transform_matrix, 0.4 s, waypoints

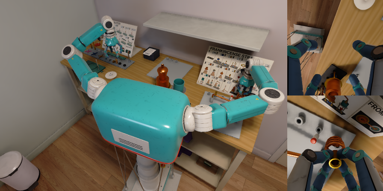R 520 -468 975, 0 -1 -100, -40 -91 1, 14, tips 0 -13 123, 13 0 123, 0 14 123, -14 0 123. L 394 382 1177, 0 0 -100, 57 82 0, 80, tips 0 47 123, 47 0 123, 0 -46 123, -47 0 123. Base. Camera -469 -287 1798, 63 35 -70, 41 -91 -8
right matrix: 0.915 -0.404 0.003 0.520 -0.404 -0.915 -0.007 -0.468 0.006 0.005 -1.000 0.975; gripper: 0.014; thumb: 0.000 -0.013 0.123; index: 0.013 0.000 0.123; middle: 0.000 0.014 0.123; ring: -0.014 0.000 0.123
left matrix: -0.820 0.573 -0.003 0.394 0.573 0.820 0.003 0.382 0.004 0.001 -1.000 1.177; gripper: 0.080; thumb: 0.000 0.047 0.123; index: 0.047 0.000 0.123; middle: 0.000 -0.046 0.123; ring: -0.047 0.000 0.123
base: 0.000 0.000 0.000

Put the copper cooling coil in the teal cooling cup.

right matrix: 0.918 -0.396 0.003 0.520 -0.396 -0.918 -0.006 -0.468 0.005 0.005 -1.000 1.003; gripper: 0.001; thumb: 0.000 0.000 0.115; index: -0.006 0.000 0.112; middle: 0.000 -0.006 0.112; ring: 0.004 0.000 0.111
left matrix: -0.820 0.573 -0.003 0.394 0.573 0.820 0.003 0.382 0.004 0.000 -1.000 1.177; middle: 0.000 -0.047 0.123; ring: -0.046 0.000 0.123
